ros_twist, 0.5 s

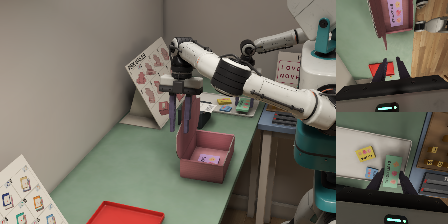R 366 -496 38, 0 0 -100, -100 5 0, 55. L 496 163 236, -1 21 -98, -100 3 2, 33. Base. Camera 155 1489 969, 25 -86 -44, -96 -27 -1

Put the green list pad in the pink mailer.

right_twist: {linear: {x: 0.027, y: 0.202, z: 0.066}, angular: {x: 0.00, y: -0.01, z: 0.02}}
right_gripper: {position: 0.052}
left_twist: {linear: {x: 0.000, y: 0.000, z: 0.000}, angular: {x: 0.00, y: 0.00, z: 0.00}}
left_gripper: {position: 0.033}
cmd_vel: {linear: {x: 0.000, y: 0.000}, angular: {z: 0.000}}
